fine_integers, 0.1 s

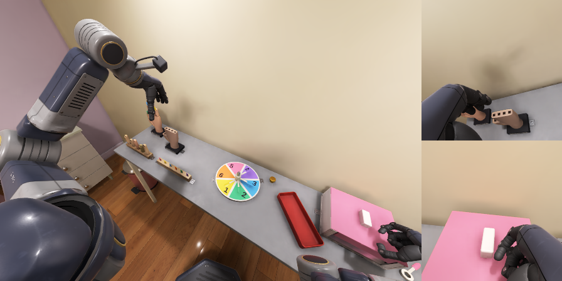R 380 -448 119, 24 45 -86, 88 -47 0, 23, tips 17 20 106, 17 74 108, 7 43 74, -9 40 66, -21 39 59. L 485 337 395, 0 0 -100, -99 -16 0, 96, tips 15 12 123, 21 -106 124, 4 -106 125, -13 -107 122, -28 -104 102. Base. Camera 113 25 655, 70 22 -68, 30 -95 0
38028,-44843,11884,-23919,-14340,-6537,2344,1688,2021,10626,1670,7394,10772,650,4337,7394,-950,4023,6585,-2099,3948,5913,48546,33674,39505,23956,-20292,43,9600,1503,1197,12309,2111,-10564,12424,399,-10618,12530,-1256,-10691,12154,-2815,-10436,10223,0,0,0

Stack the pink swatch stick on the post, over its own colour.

36403,-50032,10734,-23065,-15517,-6130,2344,1684,2017,10626,1673,7399,10768,651,4338,7405,-951,4023,6586,-2080,3949,5927,48499,33634,39531,23949,-20285,49,9600,1501,1196,12309,2111,-10563,12425,399,-10616,12531,-1257,-10691,12154,-2816,-10435,10223,-1,1,1
